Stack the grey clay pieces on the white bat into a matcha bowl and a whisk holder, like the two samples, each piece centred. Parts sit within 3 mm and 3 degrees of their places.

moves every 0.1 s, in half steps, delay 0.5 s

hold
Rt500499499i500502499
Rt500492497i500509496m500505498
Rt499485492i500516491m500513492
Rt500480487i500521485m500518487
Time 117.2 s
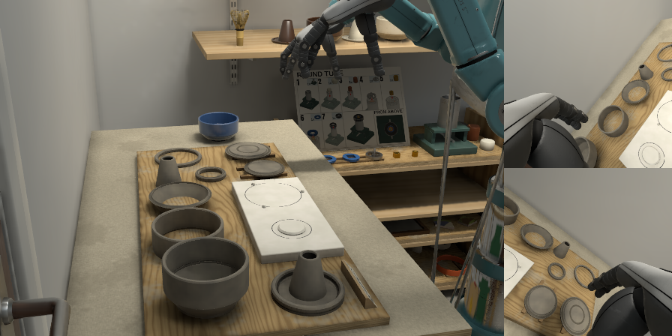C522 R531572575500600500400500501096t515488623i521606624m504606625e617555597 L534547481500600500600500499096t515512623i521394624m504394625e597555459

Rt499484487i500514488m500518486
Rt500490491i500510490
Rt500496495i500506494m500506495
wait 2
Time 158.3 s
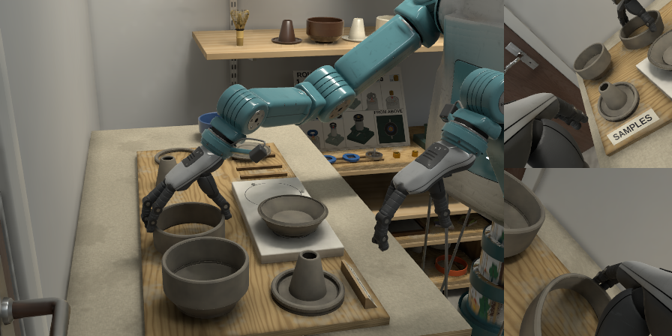C522 R470615481500600500406500467096t516477617i521616618m504616619e537575547 L558598442504600502592495540096t515512623i521394624m504394625e622604458

R600454515
R606474517501498498500
R607494515
R596514514501498498500
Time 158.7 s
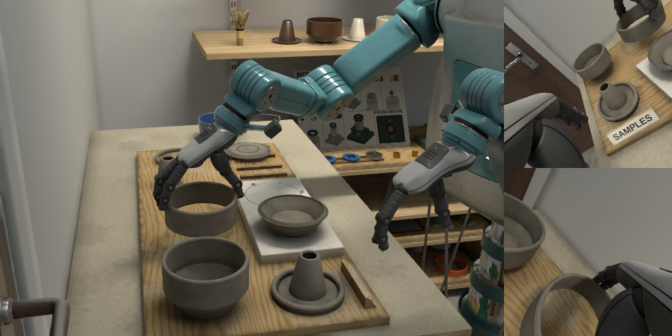C522 R478604482499600500406499466096t515477617i521616618m504616619e536576551 L558598442504600502592495539096t515512623i521394624m504394625e622604458

R580524512501498498500
R557530509501498498500
R535528504501498498500
R516516502
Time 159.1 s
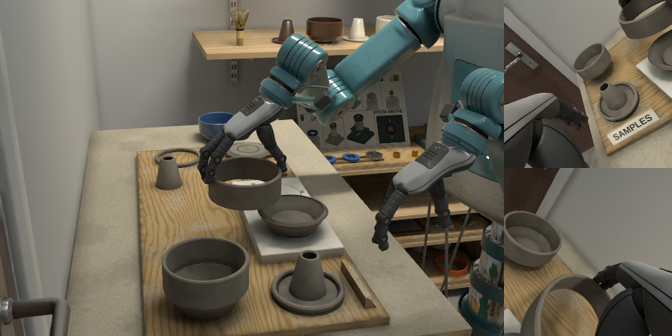C522 R498594485499600499406498465096t515477617i521616618m504616619e539581556 L558598442504600502592495539096t515512623i521394624m504394625e622604458

hold
R500500500
hold
R500500500
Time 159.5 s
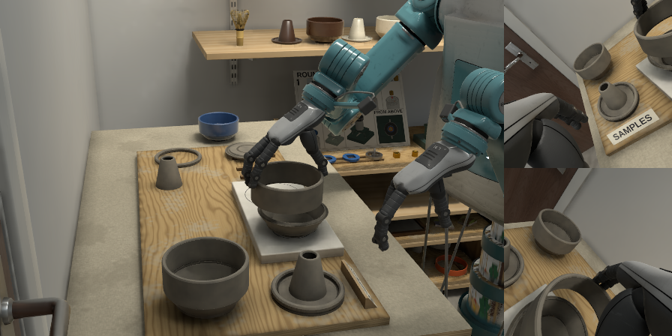C522 R515598487499600500407499463096t515477617i521616618m504616619e545587559 L559598442504600502592495539096t515512623i521394624m504394625e622604458

R500506500498498499500t500507503i499489504
R500512500
R500514500497500500500
R500512500496500499500
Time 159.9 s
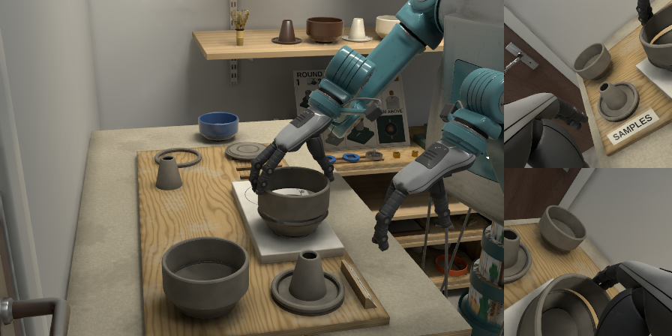C522 R517601488499600500407499463096t515477617i521616618m504616619e547589560 L558598442504600502592495540096t515512623i521394624m504394625e622604458

hold
hold
R500500500
hold
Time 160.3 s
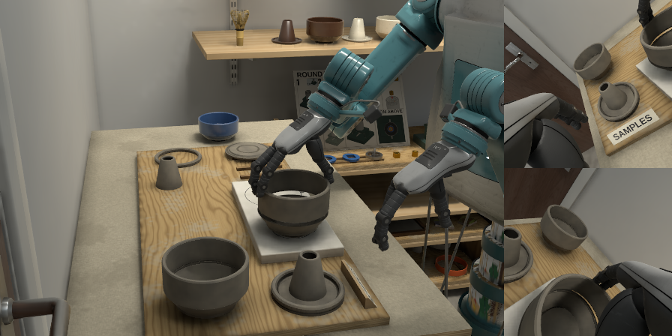C522 R517602488500600499407500462096t515477617i521616618m504616619e547589561 L558598442504600502592495540096t515512623i521394624m504394625e622604458

Rt501506503i500492503m500497501
Rt500502501i500497501m500499500
Rt499500500i500501500m500501500
Rt500499499i500502499m500502499
R500500500t500498498i500502498m500502498
Rt499497498i500502498m500502498
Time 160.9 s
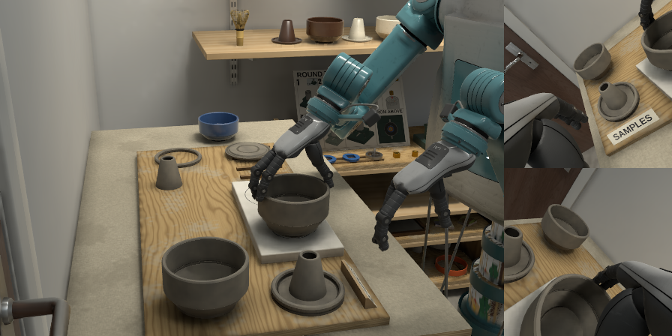C522 R517604488500600497407499462096t515476617i521616618m504616619e548590562 L558598442504600502592495540096t515512623i521394624m504394625e622604458

Rt499494496i500505496m500505496
Rt500496497m500505496
hold
hold
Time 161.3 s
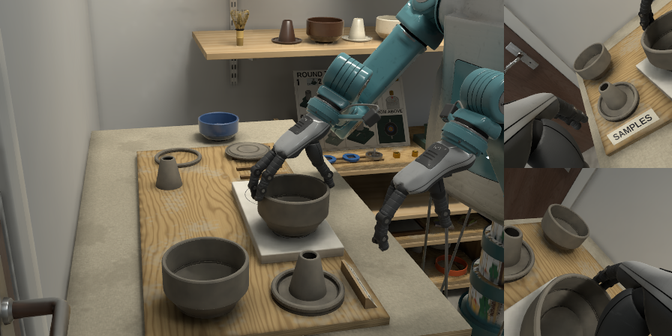C522 R517604488500600497407499462096t515475616i521618617m504618619e548590562 L559598442504600502592495540096t515512623i521394624m504394625e622604458

hold
hold
R499484512
R495470526
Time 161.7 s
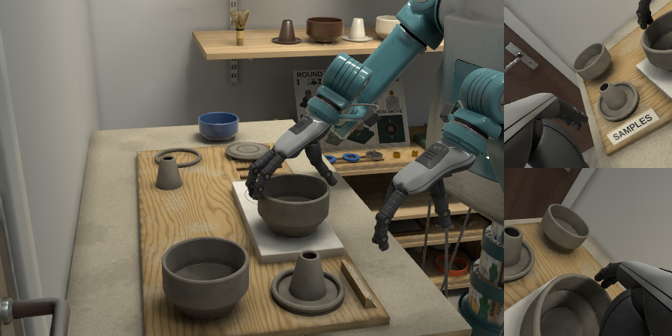C522 R517604488500600497407499462096t515469612i522623613m504623614e548590562 L558598442504600502592495540096t515512623i521394624m504394625e622604458

R488478554e490490545
R484498579t500503502i500497502m500498502e499494576
R479512598500504500500t500505503i500495504m500496504e513498597
R477518607m500496504e522494606
R478518610502506501500t500503502m500497502e529486609
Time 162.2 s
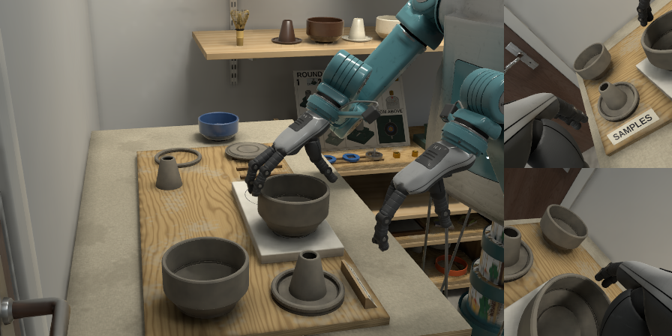C522 R517602489500600497407499462096t515469612i522623613m504624614e548590563 L558598442504600502592495540096t515512623i521394624m504394625e622604458

R478518610502506501500t500499500i500498501
R478518610501506498500t500504502i500495502m500497501
R478518610501506498500t500501500i499500500m500499500
R478518610502506501500i500502499m500501500
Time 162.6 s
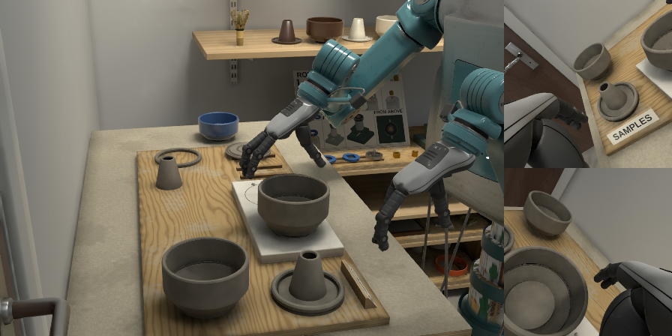C522 R513601506500600497407499464096t515473614i522620616m504621616e548589577 L558598442504600502592495539096t515512623i521394624m504394625e622604458

R478518610502506501500
R478518610502506501500m500501500
R478518610500506500500
R478518610500506500500
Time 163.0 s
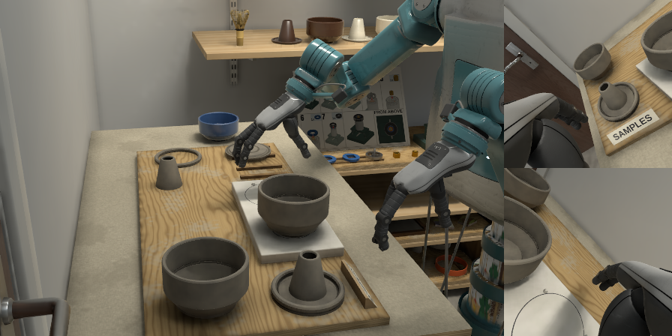C522 R508605530500600498406499467096t515476616i521615618m504618618e555584600 L559598442504600502592495539096t515512623i521394624m504394625e622604458

R478518610502506501500
R476518608503506500500
R477518607503506500500
R482518598502506501500
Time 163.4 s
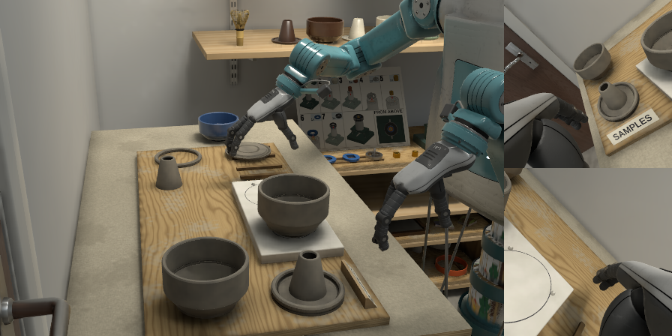C522 R504609553499600498404499471096t515476615i521618616m504619618e565572621 L558598442504600502592495539096t515512623i521394624m504394625e622604458

R485520585502506501500
R488524561502506501500
R492526539503506500500
R497518520
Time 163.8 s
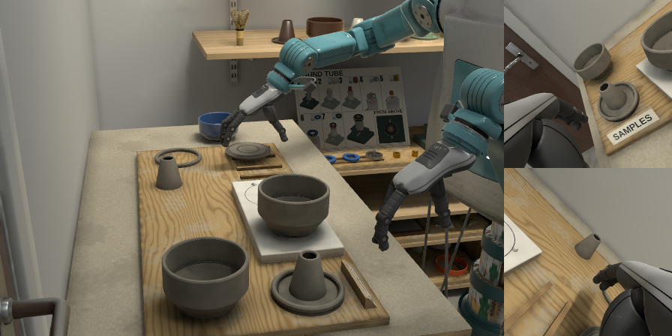C522 R499613576499600499403499475096t515476615i521618616m504619618e576560631 L559598442504600502592495539096t515512623i521394624m504394625e622604458

hold
hold
hold
R500510497
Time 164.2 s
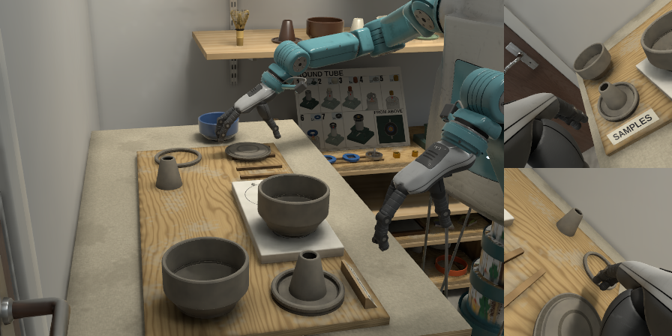C522 R496617592499600499402499479096t515476615i521618616m504619618e583560633 L559598442504600502592495539096t515512623i521394624m504394625e622604458

R498520499
R500524500
R500524500
R500522500
R500516500
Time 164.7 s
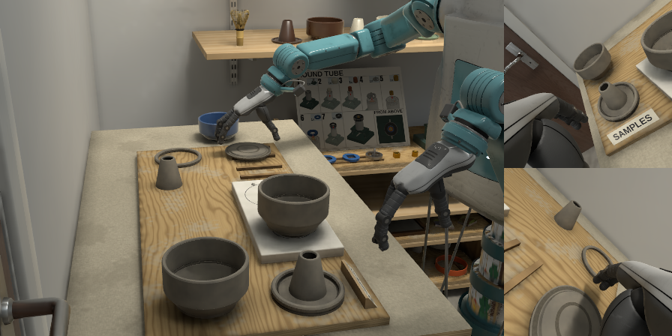C522 R495619594499600500402499480096t515476615i521618616m504619618e583561633 L558598442504600502592495539096t515512623i521394624m504394625e622604458

R500510500
R500502500
hold
Rt500501501i500497502m500496502
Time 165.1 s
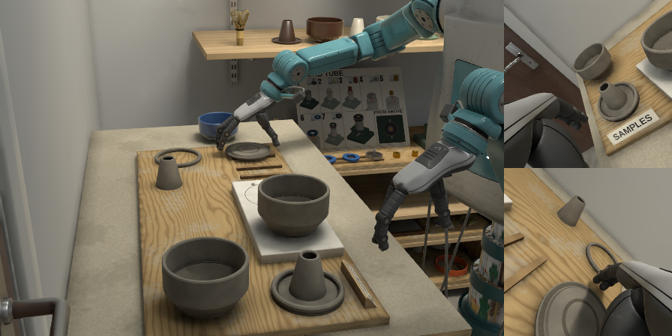C522 R495623593499600500402499480096t515476615i521618616m504619618e583562632 L558598442504600502592495540096t515512623i521394624m504394625e622604458

Rt500504503i500495503m500494503
Ri500495503m500495503
Rt500504502
Rt500502501i500501500m500501500
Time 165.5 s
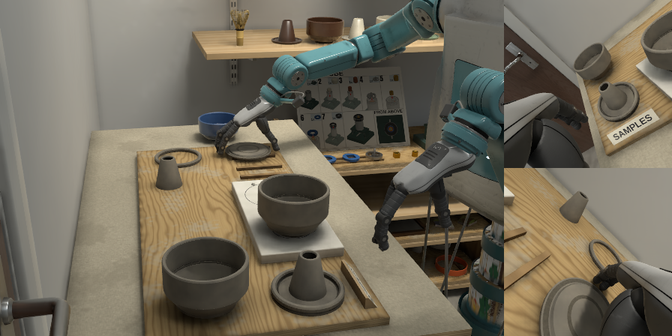C522 R495625593499600500402499480096t515476615i521618616m504619618e583563632 L558598442504600502592495540096t515512623i521394624m504394625e622604458

Rt500502500i500498500m500499500
Rt500498499i500499500m500499500
Rt500499500i500499501
Rt500503501i500498501m500499500
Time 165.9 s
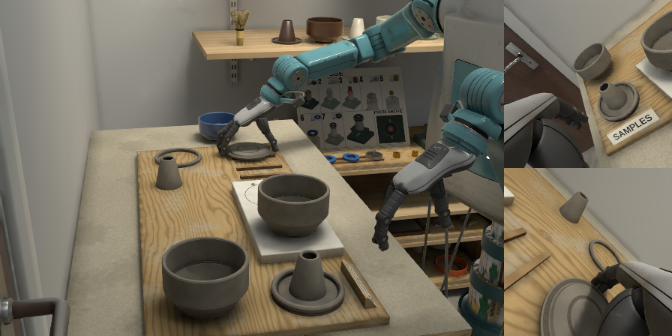C522 R495625593499600500402499480096t515479618i521614619m504614621e583563632 L558598442504600502592495540096t515512623i521394624m504394625e622604458

Rt500508503i500495502m500497501
Rt500503502i500498502m500498502
Rt500497499i500503499m500497503
Rm500497503
Rt500502500i500497501m500500499
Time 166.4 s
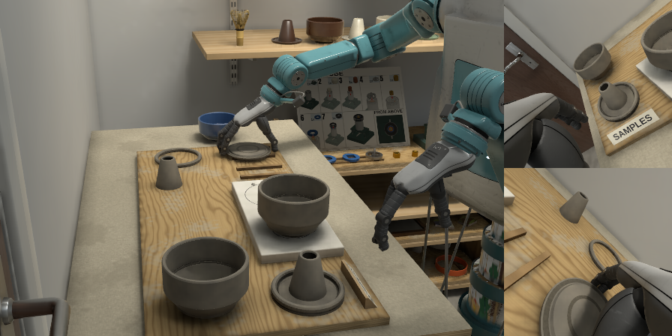C522 R495625593499600500402499480096t515480618i521613620m504613621e583563632 L558598442504600502592495540096t515512623i521394624m504394625e622604458

Rt500507503i500493503m500499499
Rt500511504i500491504m500497500
hold
hold
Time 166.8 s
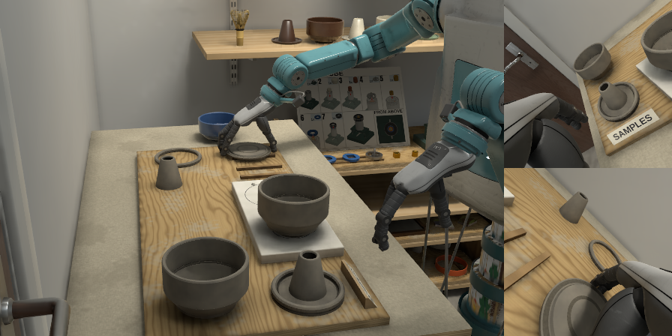C522 R495625593499600500402499480096t515482619i521612621m504611623e583563632 L559598442504600502592495540096t515512623i521394624m504394625e622604458

Ri499493502
Rm500496500
Rm500496501
hold
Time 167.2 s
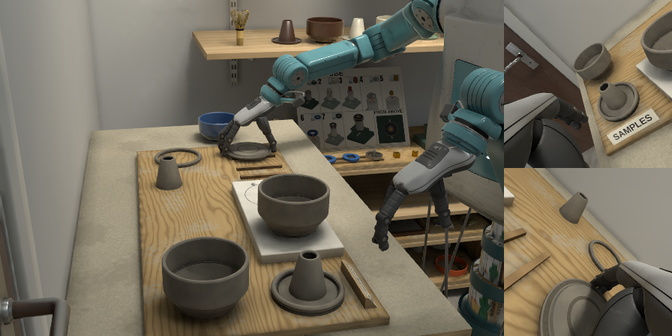C522 R495625593499600500402499480096t515484620i522610622m504610623e583563632 L559598442504600502592495540096t515512623i521394624m504394625e622604458

R500498500499496502500
R498494499499490502500
R500488497500488500500
R501482496500488500500
R503476487500488500500
R506476477500488500500
R509480456500488500500
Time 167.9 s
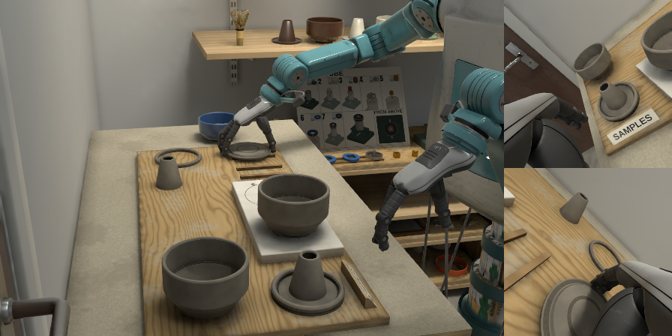C522 R495625593499600500402499479096t515485621i521610622m504611623e583563632 L559598442504600502592495540096t515512623i521394624m504394625e622604458

R512486436500488500500t499506501i500492503m500495501
R516488414500488500500
R520490399500488500500
R523490393499488502500
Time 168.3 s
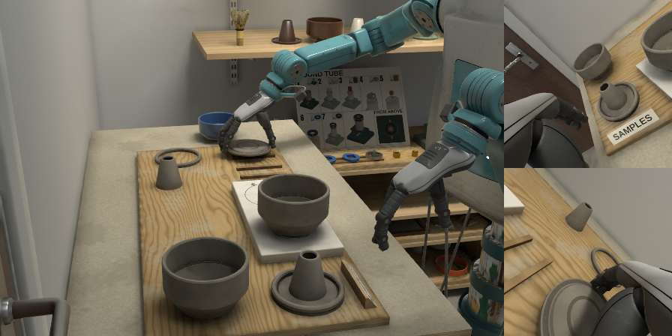C522 R496622592499600500405499470096t516485621i521610622m504611623e582559634 L558598442504600502592495540096t515512623i521394624m504394625e622604458

R522492390499488502500
R523492389498488499500
R523492389498488499500
R523490389500488500500
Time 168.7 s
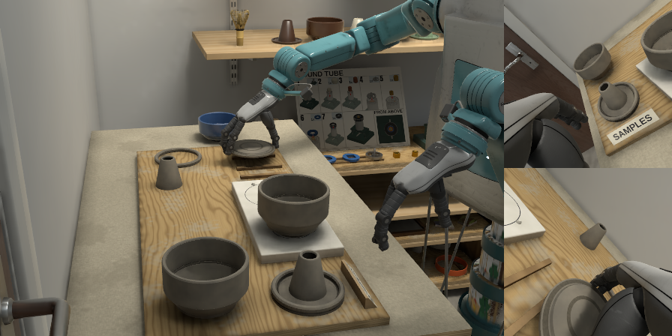C522 R498618579499600500408499462096t516486621i521611622m504611623e578559633 L558598442504600502592495540096t515512623i521394624m504394625e622604458

R522490390499488502500
R519492401499488502500t498504501i499491503m501494501
R517498417500488500500
R514506440498486499500
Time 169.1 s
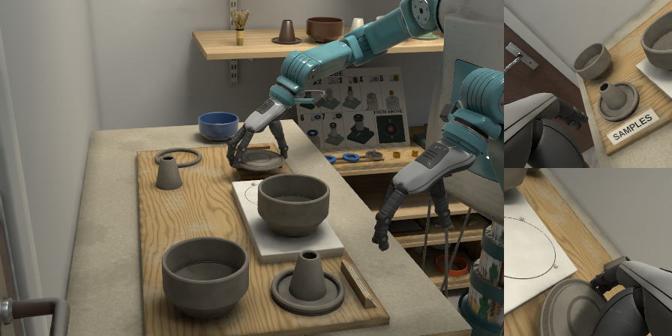C522 R503617556499600500411499454096t516486621i522611622m504611623e569566626 L558598442504600502592495540096t515512623i521394624m504394625e622604458

R508514461498488499500
R505512481
hold
hold
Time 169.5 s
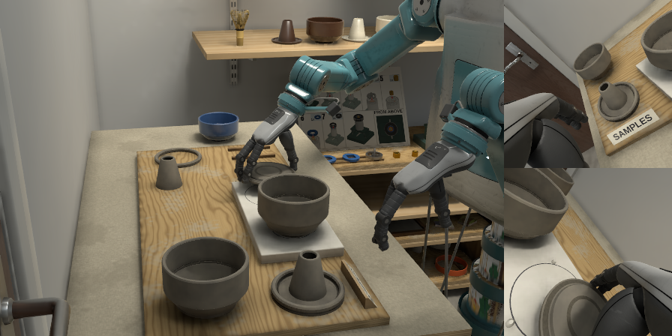C522 R508615534498600500415498447096t515485621i522610622m504610623e562580611 L558598442504600502592495540096t515512623i521394624m504394625e622604458

hold
R499506502
R499514502498498499500
R499516502497498498500t500506501i499493502
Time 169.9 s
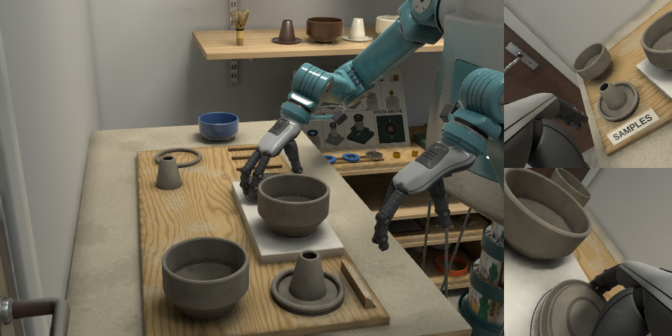C522 R510617524499600499420499440096t515484621i521609622m504610623e559584604 L558598442504600502592495540096t515512623i521394624m504394625e622604458

R499512502
R500506500
hold
hold
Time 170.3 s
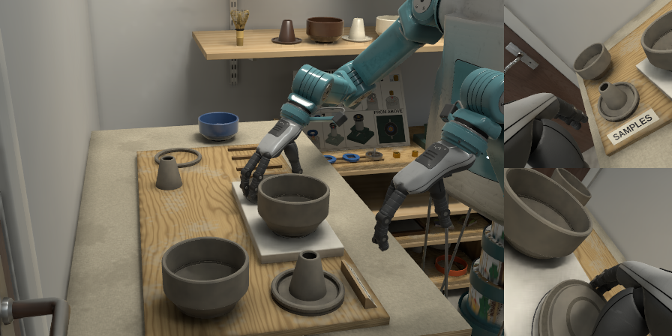C522 R510618524499600499420499440096t515484621i521609622m504610623e559585604 L558598442504600502592495540096t515512623i521394624m504394625e622604458

R500502500t500503501i500496502m500497501
Rt500499500i500499500m501500500
Rt500499499i500501499m500501499
Rt500499499i500502499m500502499
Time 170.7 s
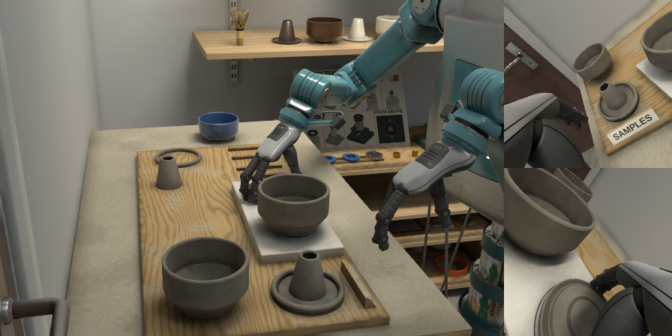C522 R509620524500600498420498440096t515485621i521610622m504610623e560585605 L559598442504600502592495540096t515512623i521394624m504394625e622604458

Rt500499499i500502499m500502499
hold
Rt500496498i500505497m500506497
Rt499495498m500505497
Rt499496498
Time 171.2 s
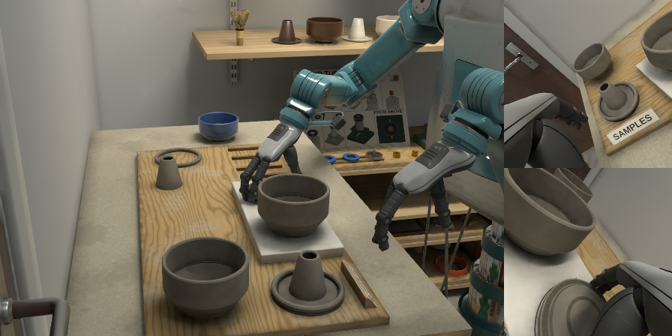C522 R509620524500600498420498440096t516483621i521611621m504611623e561585605 L559598442504600502592495540096t515512623i521394624m504394625e622604458

hold
Rt500499499
hold
hold
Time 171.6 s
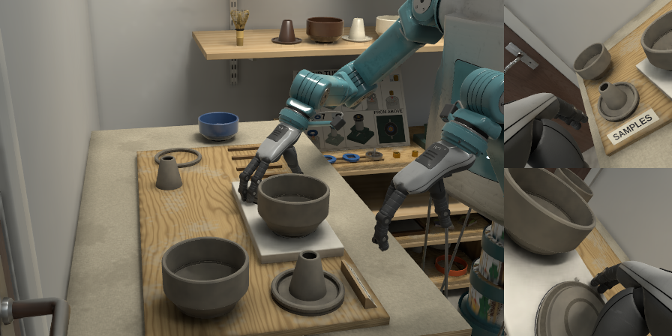C522 R509621524500600498420499440096t515480619i521615619m504615620e560585605 L558598442504600502592495540096t515512623i521394624m504394625e622604458

hold
R495482506
R485464516
R463458537
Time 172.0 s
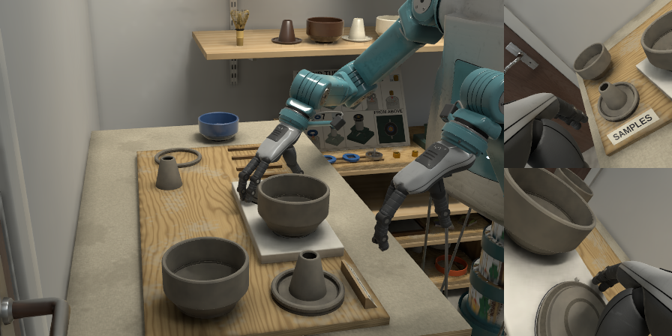C522 R509621524500600498420499440096t515477617i521617618m504617619e560585605 L558598442504600502592495540096t515512623i521394624m504394625e622604458

R446460557500502500500t500499499i500501499m500501499
R433464569500510500500
R427466575500518500500
R423474579502522501500
R422482581503522502500
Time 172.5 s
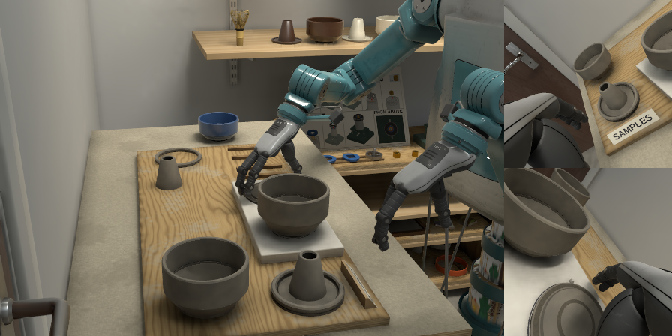C522 R508617526500600498420499440096t515477617i521617618m504617619e559583606 L559598442504600502592495540096t515512623i521394624m504394625e622604458

R420492582503522502500
R422500581503522500500
R423508582503522500500
R422516581503522502500
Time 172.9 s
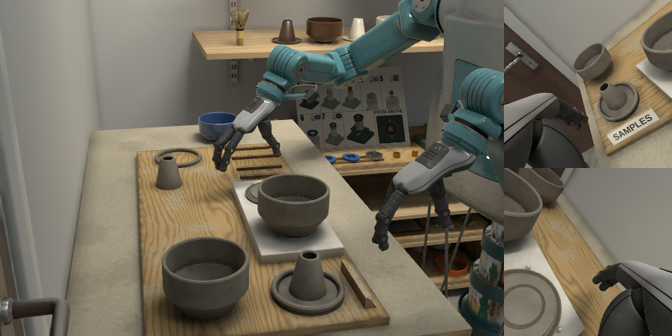C522 R495609539500600498416499445096t515476616i522618617m504618618e556574613 L558598442504600502592495539096t515512623i521394624m504394625e622604458

R423526579503522502500
R428534576503522502500
R434536568503522502500
R444536558503520502500
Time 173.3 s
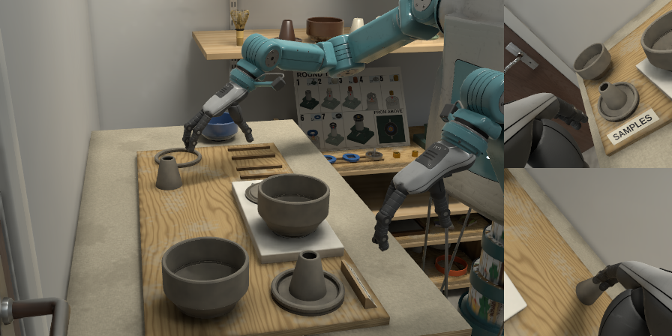C522 R478607557500600499409499459096t515476616i522618617m504618618e554570615 L559598442504600502592495539096t515512623i521394624m504394625e622604458

R460534542504520501500
R473532525504520501500
R487520510503514502500
hold
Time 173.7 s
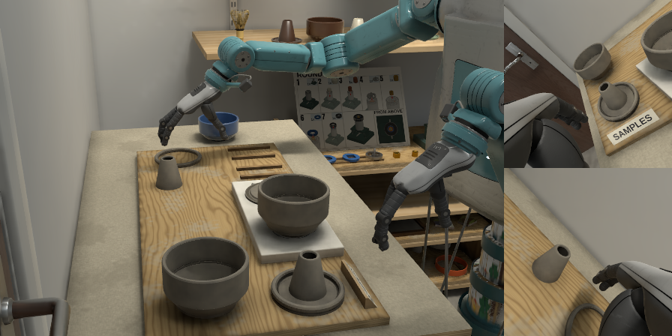C522 R462612574499600501403499475096t515476616i522618617m504618618e551569612 L558598442504600502592495540096t515512623i521394624m504394625e622604458

hold
hold
R500510500
R500520500
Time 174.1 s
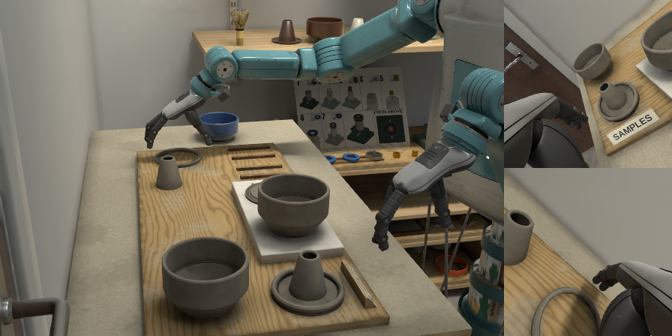C522 R453619584499600503401500489096t515476616i522618617m504618618e547571606 L558598442504600502592495540096t515512623i521394624m504394625e622604458

R501526498
R501526498
R500522500
R499518502
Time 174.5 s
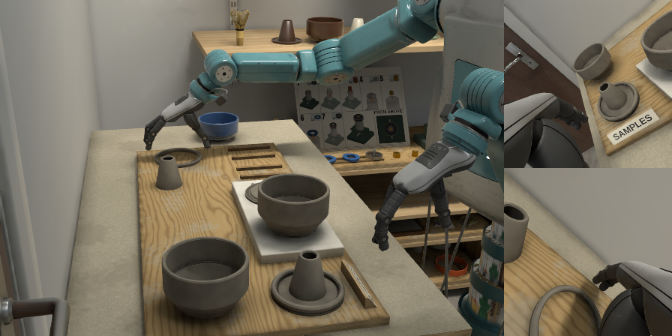C522 R452620584498600504400499492096t515476616i522618617m504618618e547572606 L559598442504600502592495540096t515512623i521394624m504394625e622604458

R500510500
hold
hold
Rt500501501i500496502m500498502
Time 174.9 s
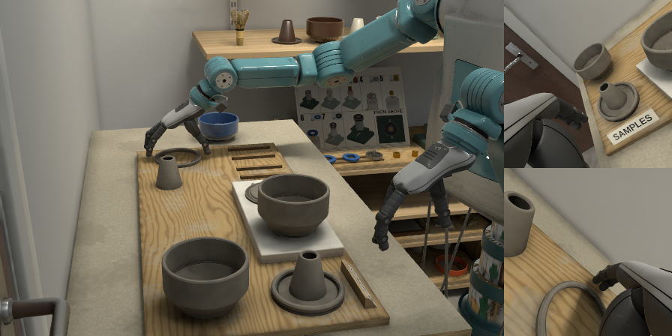C522 R452624584498600504400499492096t515476616i522618617m504618618e547573604 L558598442504600502592495540096t515512623i521394624m504394625e622604458

Rt500505503i500495503m500496503
Rt500504503i500499501m500499500
Rt500505502i500497501m500498500
Rt500509503i499494502m500496501
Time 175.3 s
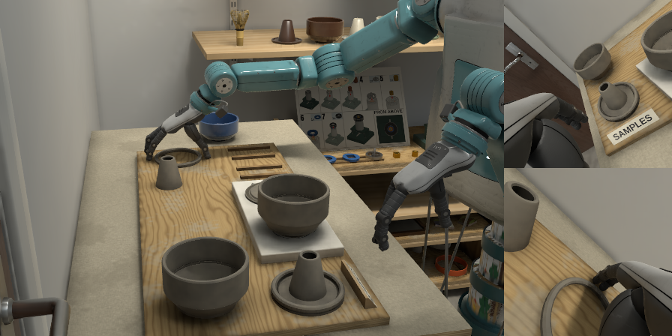C522 R452627584498600504400499492096t515476616i522618617m504618618e547574604 L559598442504600502592495540096t515512623i521394624m504394625e622604458

Rt500511504i499493503m500496502
Rm500496501
Rt501509503i500496502m500497501
Ri500495502
Rt501510503i500494502m500497502
